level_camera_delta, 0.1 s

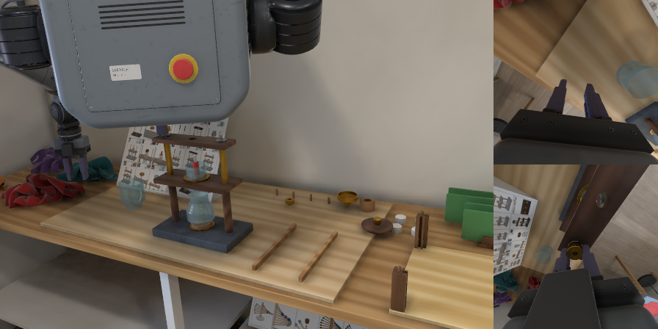R -249 298 1207, 0 100 0, 15 0 -99, 27. L -560 468 1351, 0 100 -1, 100 0 1, 35. Base. Camera 611, -2 33 95, 100 7 0

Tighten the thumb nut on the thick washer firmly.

R500500503500556500493 L500500500 B500500500
